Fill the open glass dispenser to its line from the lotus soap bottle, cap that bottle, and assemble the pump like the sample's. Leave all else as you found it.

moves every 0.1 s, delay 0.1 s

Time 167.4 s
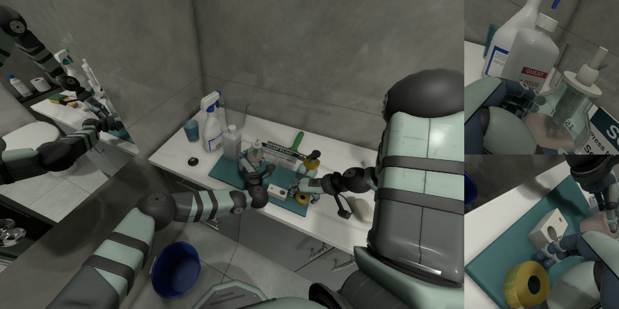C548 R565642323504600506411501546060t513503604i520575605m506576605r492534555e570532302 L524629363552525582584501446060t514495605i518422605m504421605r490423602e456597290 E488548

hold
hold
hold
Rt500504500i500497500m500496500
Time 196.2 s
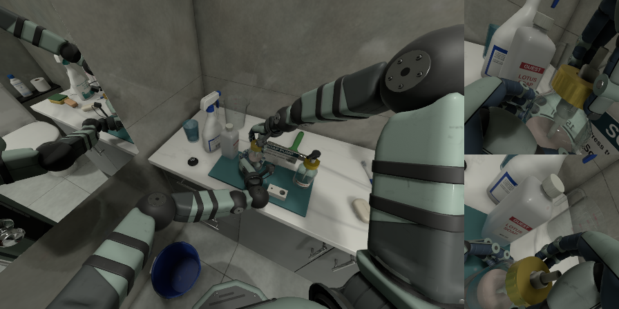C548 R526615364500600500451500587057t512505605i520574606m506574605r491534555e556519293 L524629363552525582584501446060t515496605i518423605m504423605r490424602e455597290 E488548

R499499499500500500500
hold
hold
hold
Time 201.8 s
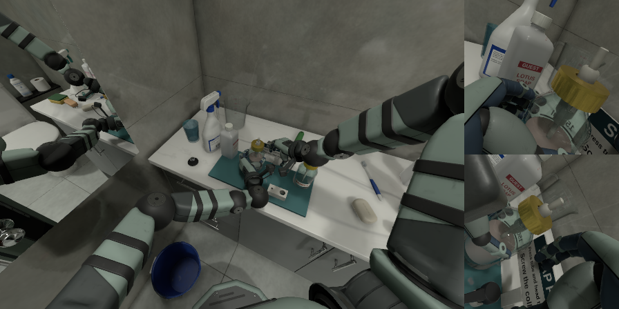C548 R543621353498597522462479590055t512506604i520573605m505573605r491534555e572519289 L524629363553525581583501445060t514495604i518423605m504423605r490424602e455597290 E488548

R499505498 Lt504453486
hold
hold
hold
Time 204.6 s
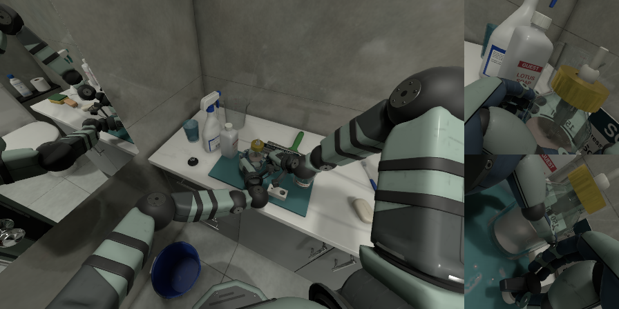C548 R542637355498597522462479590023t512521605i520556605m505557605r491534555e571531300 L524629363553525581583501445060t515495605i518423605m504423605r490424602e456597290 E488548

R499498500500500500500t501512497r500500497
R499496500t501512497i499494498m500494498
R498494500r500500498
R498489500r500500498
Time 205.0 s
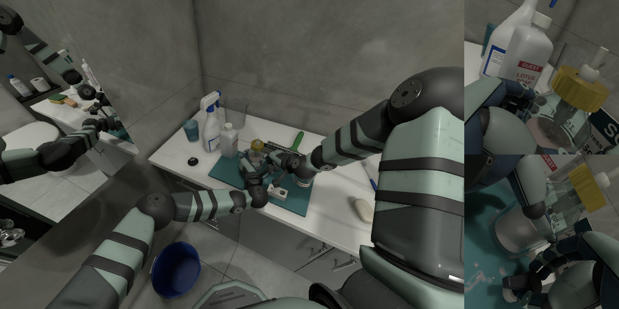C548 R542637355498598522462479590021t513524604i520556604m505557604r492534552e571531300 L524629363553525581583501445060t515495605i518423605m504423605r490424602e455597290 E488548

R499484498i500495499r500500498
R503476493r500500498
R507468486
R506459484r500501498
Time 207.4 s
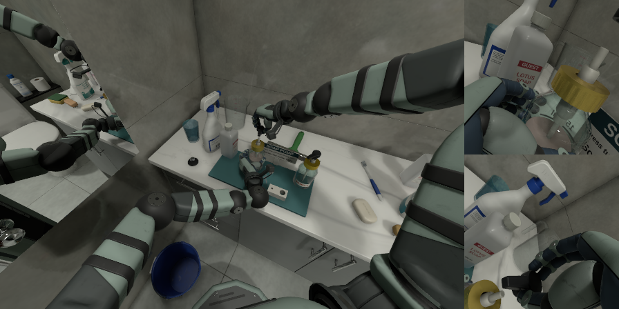C548 R526594363494597521447479582020t513524604i520556605m505557604r491536547e563510279 L524629363553525581583501445060t515495605i518423605m504423605r490424602e456597290 E488548

hold
R499504498502500500500
R498508497505500501500
R498510497
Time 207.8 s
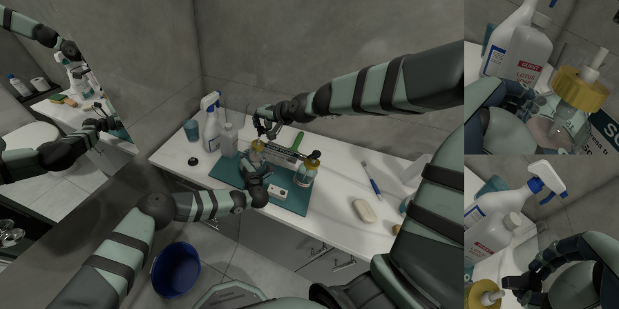C548 R526595362494597523447477581020t513524604i520556605m505557604r491536547e563510280 L524629363553525581583501445060t514495605i518423605m504423605r490424602e456597290 E488548

R499510498503500500500
R499508499
R499507499
R499507498
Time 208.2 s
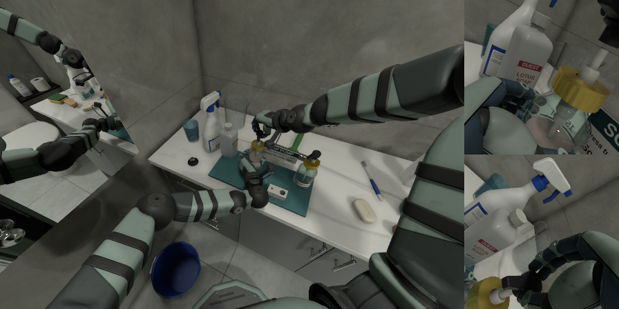C548 R526599362494596527447474581020t513524604i520556605m505557604r491536547e563511282 L524629363553525581584501445060t514495605i518423605m504423605r490424602e456597290 E488548

R499508498
R500508498
R500509499
R500509499
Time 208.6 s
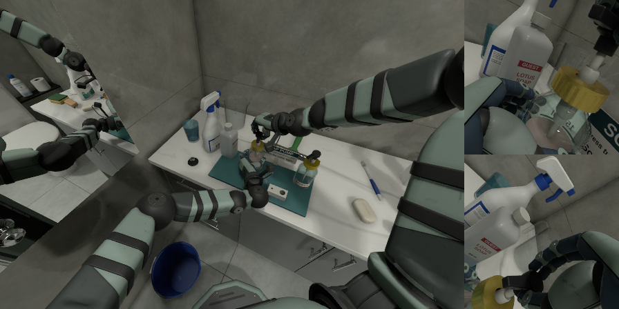C548 R526601363493596528447473580020t512524604i520556605m505557604r491536547e563512284 L524629363553525581584501445060t514495605i518423605m504423605r490424602e456597290 E488548

hold
hold
hold
R501507498
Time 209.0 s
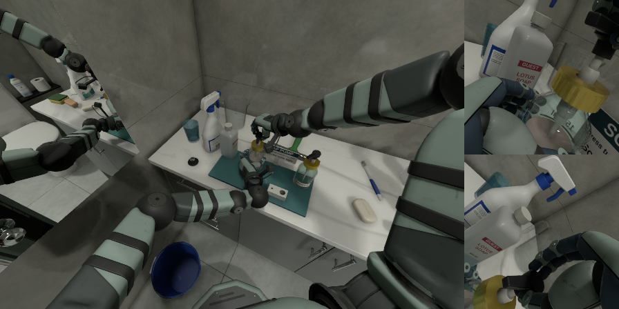C548 R526602363493596528447473580020t512524604i520556605m505558604r491536547e563513285 L524629363553525581583501445060t514495605i518423605m504423605r490424602e456597290 E488548

R501509498t502518494i498490497m500489497
R501511498t504526490i498486495m499486495
R501512498m499485495r500501500
R501513498t504527489i498487496m499486496
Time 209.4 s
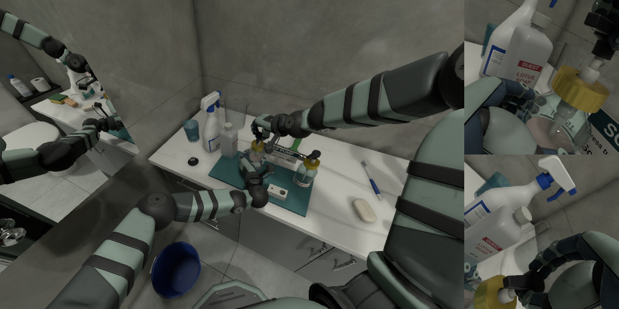C548 R526602363493596528447472580020t512525603i520556605m505558604r491536547e563513285 L524629364553525581583501445060t514495605i518423605m504423605r490424602e456597290 E488548

R501513498
R501513499
L499500499
hold
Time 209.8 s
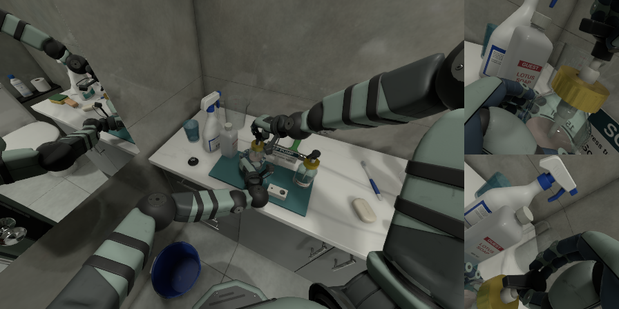C548 R525603363493595529447472580019t512526603i519556605m504558604r491536547e563514286 L524629364553525581583501445060t514495605i518423605m504423605r490424602e456597291 E488548

hold
R502514499
R502516498
R502517498
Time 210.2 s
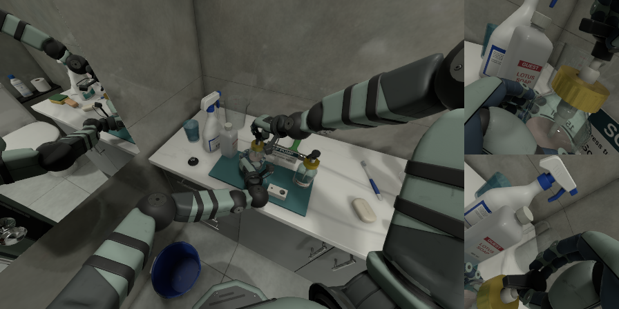C548 R525603363493595529447472580019t512526603i519556605m504558604r491536547e563514286 L524629364553525581583501445060t514495605i518423605m504423605r490424602e456597291 E488548

R503519498
hold
hold
R502518498
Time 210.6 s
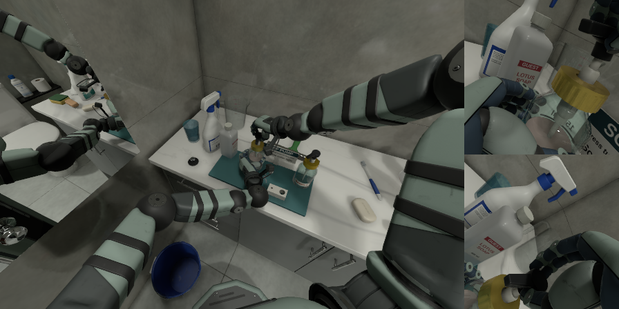C548 R525603363493595530447471580019t512527603i519557605m504559604r491536547e563514287 L524629364553525581583501445060t514495605i518423605m504423605r490424602e456597291 E488548

hold
hold
R503520497
R503522497
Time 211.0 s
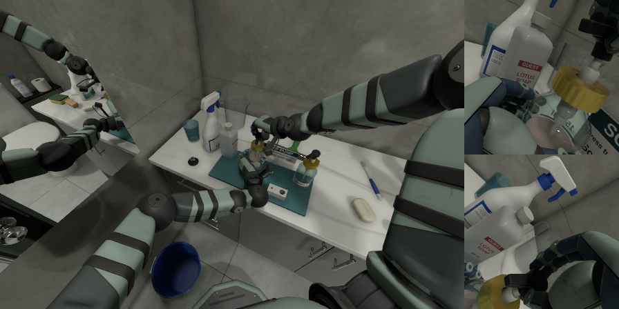C548 R525603363493595530447471580019t512527603i519557605m504559604r491536547e563514287 L524629364553525581583501445060t514495605i518423605m504423605r490424602e456597291 E488548

hold
R503521497
hold
hold
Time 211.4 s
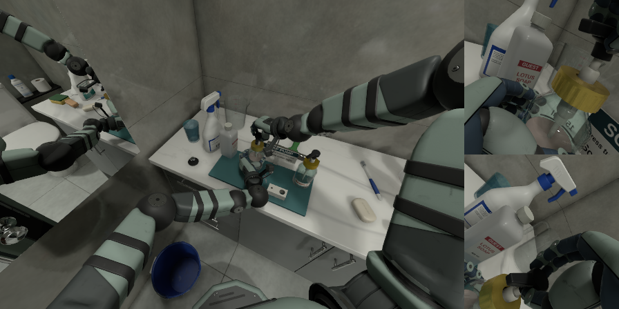C548 R525603363492595530447470580019t511528602i519558605m504560604r491536547e563514287 L524629365553525581583501445060t514495605i518423605m504423605r490424602e456597291 E488548

R503516498496500500500
R503512498495500502500
R504510499495500503500
R504508499496500504500
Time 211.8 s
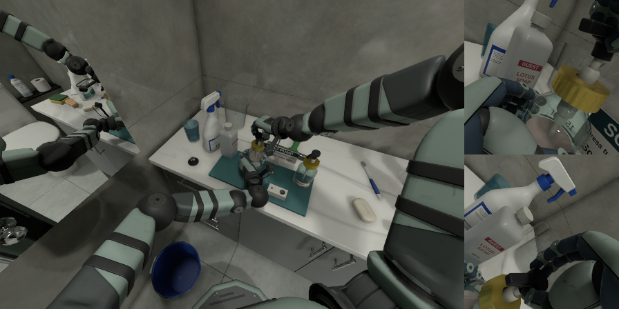C548 R526603363490595529448470580019t511528602i519558605m504560604r491536547e566514286 L524629364553525581583501445060t514495605i518423605m504423605r490424602e456597291 E488548

R503508499497500503500
R503509499497500502500
hold
hold
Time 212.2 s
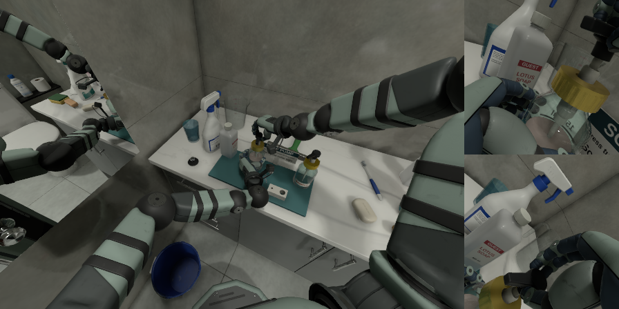C548 R526603363485595527449469580019t512528603i519558605m504560605r491536547e568515286 L524629364553525581583501445060t514495605i518423605m504423605r490424602e456597290 E488548

R501509498
hold
Rt503525488i499484495m501483494
R502511498497500500500t503526488
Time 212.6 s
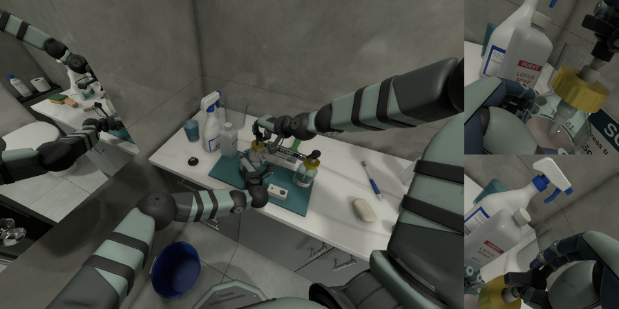C548 R526603363485595527449469580019t513528603i519558605m504560605r491536547e568515286 L524629364553525581583501445060t514495605i518423605m504423605r490424602e456597290 E488548

R503513498497500501500
R503515498496500501500t503526488
R503517498496500501500
R503518498
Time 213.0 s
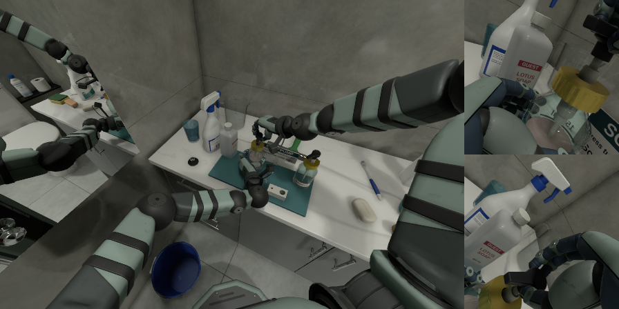C548 R526603363483595526449469581019t513528603i521558605m505561604r491536547e569516287 L524629364553525581584501445060t514495605i518423605m504423605r490424602e456597290 E488548

R503519498496501500500
R502516498 Lt504453486r500506501
hold
R502516498497500498500
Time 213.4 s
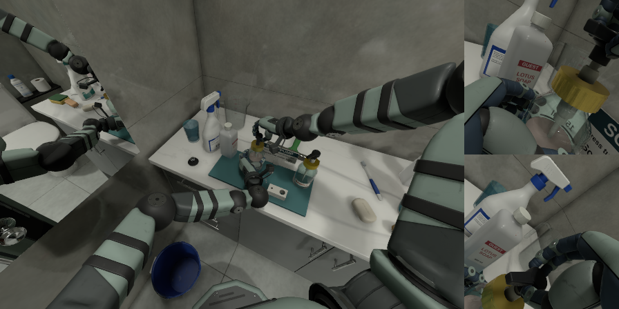C548 R527604363481595525451469581019t513528602i521558605m505561604r491536547e571517288 L524629364553525581583501445060t514495605i518423605m504423605r490424602e456597291 E488548

hold
hold
R502512498t502517494i498489498m499488497 L499499499t502468494i499518499m500510499r500503500
R502507498t500504499i499497500m500497500 L499498499t500492500i500504500m500502500r500501500
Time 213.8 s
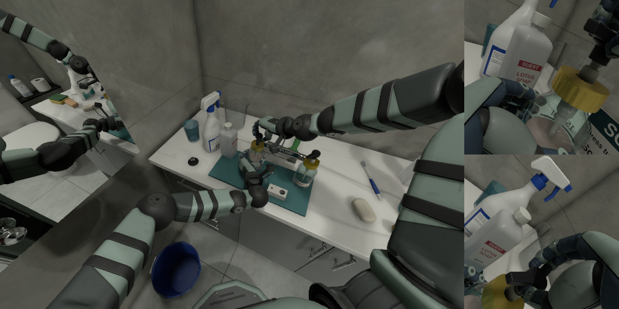C548 R527604363481595525450469581019t513528602i521558605m505561604r491536547e570517288 L524629364553525581583501445060t514495605i518423605m504423605r490424603e456597291 E488548

R502504498t500499500i500501500m501500500 Lt500501500i500499500m500499500r500499500
R502501498m501500500 L499497499
R501500498t500499500m500500499 Li500499500m500499500r500499500
R500498497t500499500i500500499m499500500 L499497499t501499500i500499500m500499500r500498500
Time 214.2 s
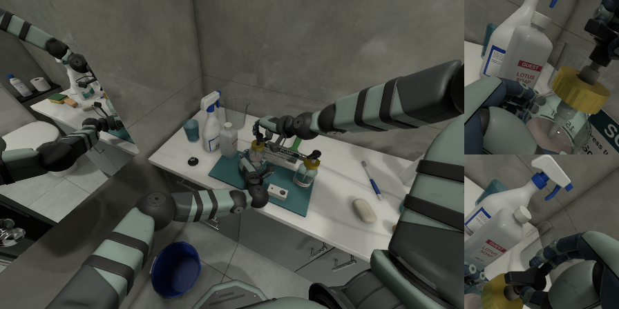C548 R527603362482596523450471582023t513527603i521561605m506563605r491536547e570516286 L524628363553525581584501445065t514499604i518422605m504421605r490423602e456597290 E488548

R500492497t500496500i500503500m500503500 L498496498t501502499i500496500m500496500r500496500
R500483497t499487501i499508500m500508501r500499503 L497496496t501505499i500493500m500493500r500492500
R501474494t500484501i499512500m500511500r500498505e504490485 L494496490t500509499i500492500m500490500r500492500
R502469488t500486501i499508500m500508500r500498506e506488478 L491495484t499508500i500493499r500493500
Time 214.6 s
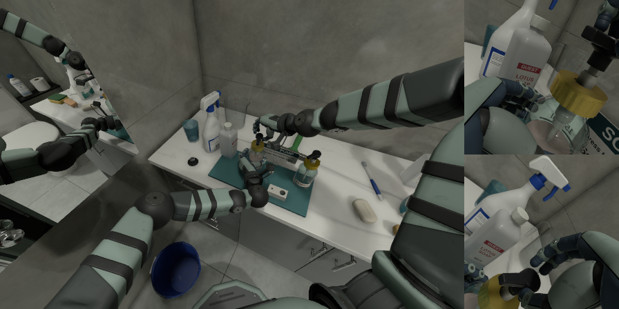C548 R527599361482596522450472582035t512520603i521566605m506568605r492536548e570513281 L524627362553525581584501445073t514502604i518416605m504416605r490417603e454595290 E488548

R505469480t500492501i499503500m500503500r500499505 L487493479r500495500
R507472474m500499500r500499504 L486493477t499503500
R506481476m500497500 L489494482
R504491481t500499500e488489484 L493496489
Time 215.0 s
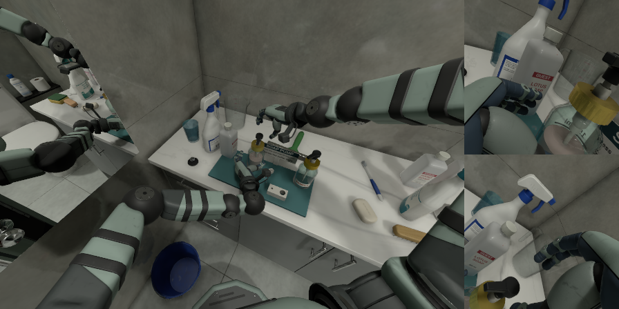C548 R529588355482596522450472582051t512509604i520571605m505573605r492534554e573508271 L519625355553525581584501445081t513509604i518411604m504410605r490411603e449592292 E488548

R504496486e449484490 L495498493
R503493487e438486490 L494498494i499500500
R501491485e457493489 L494498493t500499500i500501500
R503493482e470496490 L497498495m500501500r500501500
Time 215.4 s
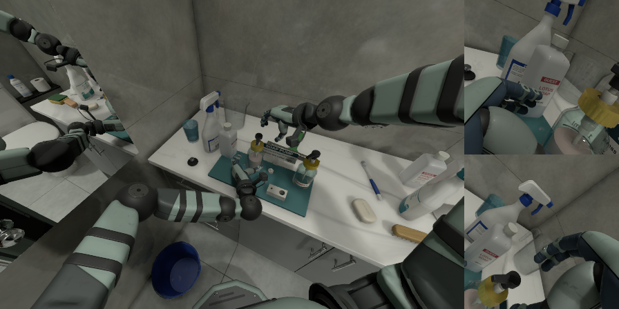C548 R531585348482596522450472582050t512508604i520571605m505571605r492534555e558502264 L517624352553525581584501445081t513509603i518411604m504410605r490410603e446590292 E488548

R506495482e471498494 Lm500502500
R504497488e479500498 L501499498
Re492501501
hold
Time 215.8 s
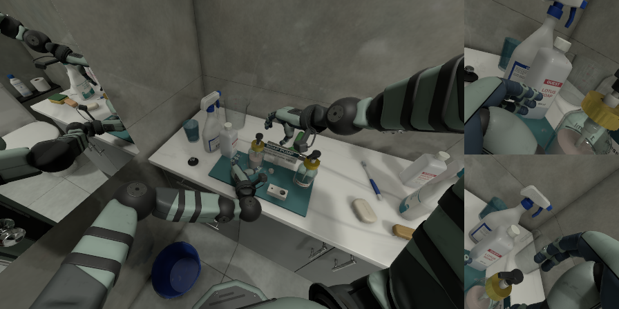C548 R533582342482596523450471582050t512508604i520571605m505571605r492534555e547501261 L517624351553525581583501445081t513508603i518413604m504412605r490411603e446589293 E488548

hold
hold
hold
hold
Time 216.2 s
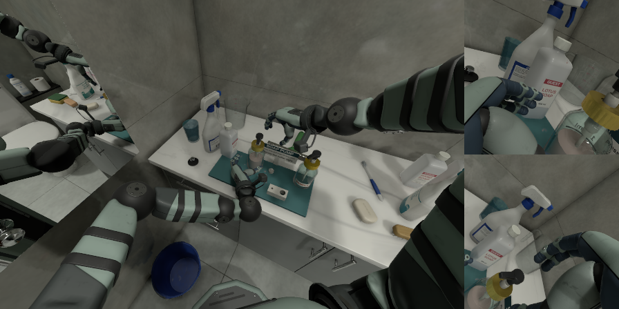C548 R533582342482596522450472582050t512508604i520571605m505571605r492534555e547501260 L517624351553525581583501445081t513508603i518412604m504412605r490411603e446589292 E488548

hold
hold
hold
hold
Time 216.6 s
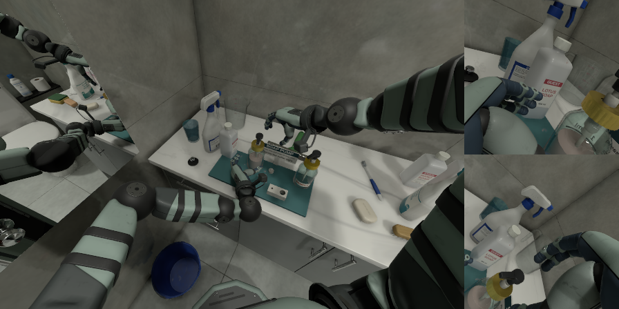C548 R533582342482596522450472582050t512508604i520571605m505571605r492534555e547501261 L517623351553525581583501445081t513508603i518412604m504412605r490411603e446589292 E488548

hold
hold
hold
hold
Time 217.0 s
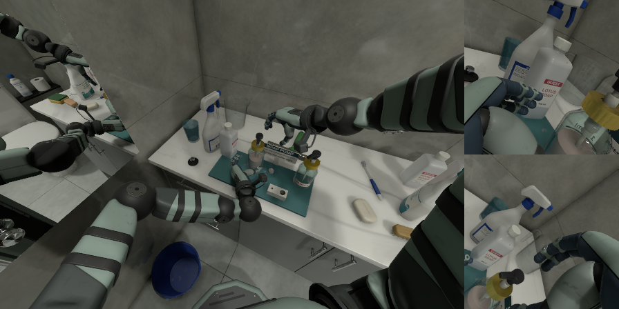C548 R533582342482596522450472582050t512508604i520571605m505571605r492534555e547501261 L517624351553525581583501445081t513508603i518412604m504412605r490411603e446589292 E488548

hold
hold
hold
hold
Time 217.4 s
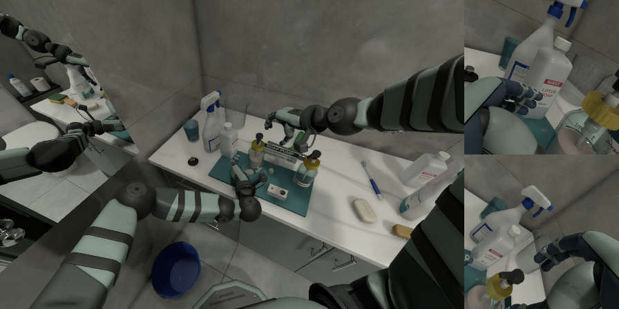C548 R533582342482596522450472582050t512508604i520571605m505571605r492534555e547501261 L517624351553525581583501445081t513508603i518412604m504412605r490411603e446589292 E488548

hold
hold
hold
hold
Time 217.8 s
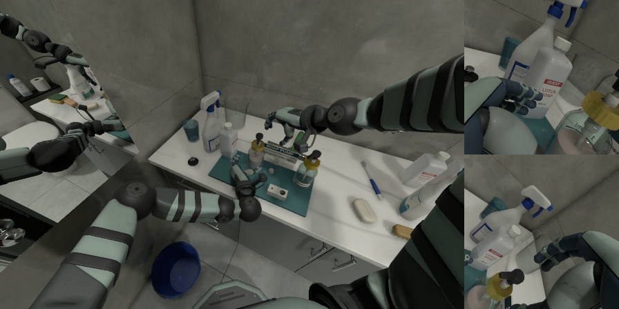C548 R533582342482596522450472582050t512508604i520571605m505571605r492534555e547501261 L517624351553525581583501445081t513508603i518412604m504412605r490411603e446589292 E488548

hold
hold
hold
hold
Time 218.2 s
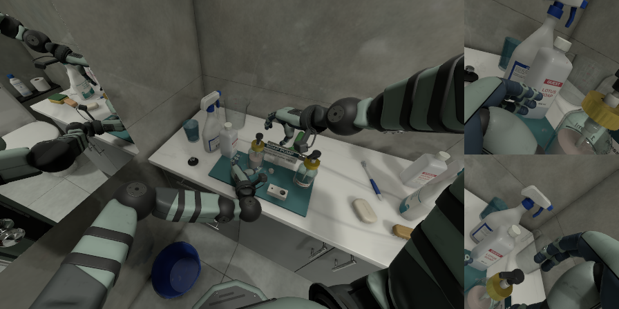C548 R533582342482596522450472582050t512508604i520571605m505571605r492534555e547501261 L517624351553525581583501445081t513508603i518412604m504412605r490411603e446589292 E488548

hold
hold
hold
hold
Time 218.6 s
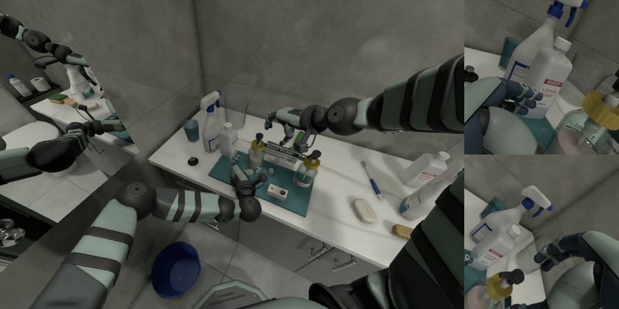C548 R533582342482596522450472582050t512508604i520571605m505571605r492534555e547501261 L517624351553525581583501445081t513508603i518412604m504412605r490411603e446589292 E488548

hold
hold
hold
hold
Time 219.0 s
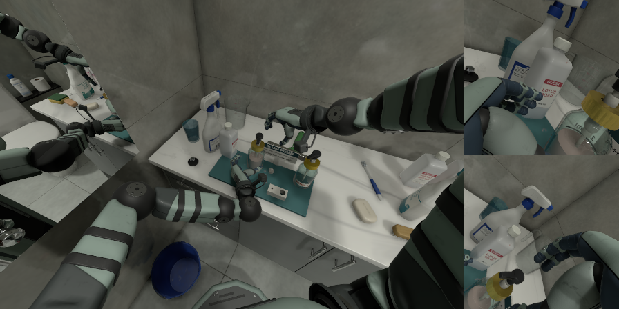C548 R533582342482596522450472582050t512508604i520571605m505571605r492534555e547501261 L517624351553525581583501445081t513508603i518412604m504412605r490411603e446589292 E488548

hold
hold
hold
hold
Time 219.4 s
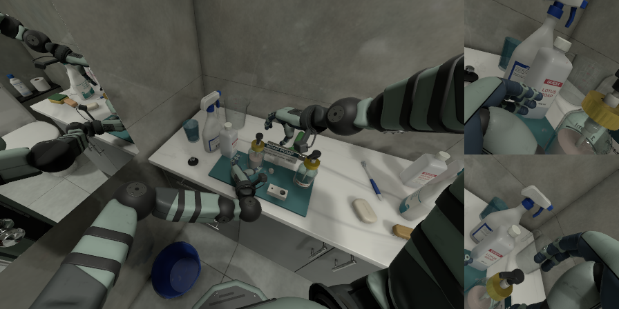C548 R533582342482596522450472582050t512508604i520571605m505571605r492534555e547501261 L517624351553525581583501445081t513508603i518412604m504412605r490411603e446589292 E488548

hold
hold
hold
hold
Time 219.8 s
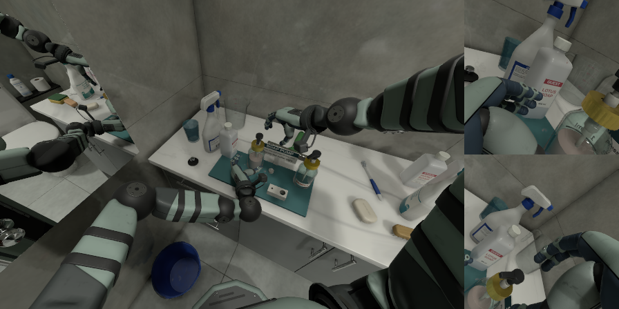C548 R533582342482596522450472582050t512508604i520571605m505571605r492534555e547501261 L517624351553525581583501445081t513508603i518412604m504412605r490411603e446589292 E488548

hold
hold
hold
hold
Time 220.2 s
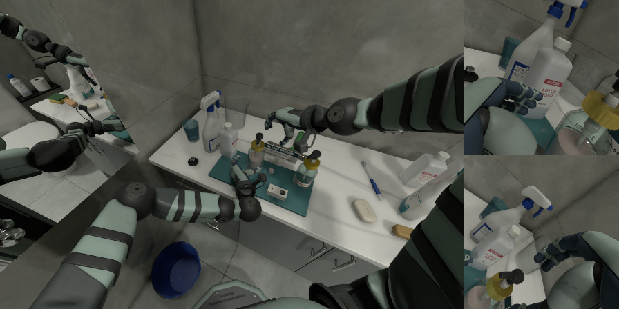C548 R533582342482596522450472582050t512508604i520571605m505571605r492534555e547501261 L517624351553525581583501445081t513508603i518412604m504412605r490411603e446589292 E488548

hold
hold
hold
hold
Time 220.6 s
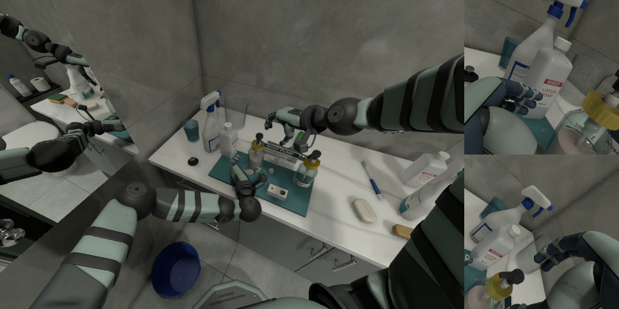C548 R533582342482596522450472582050t512508604i520571605m505571605r492534555e547501261 L517624351553525581583501445081t513508603i518412604m504412605r490411603e446589292 E488548

done
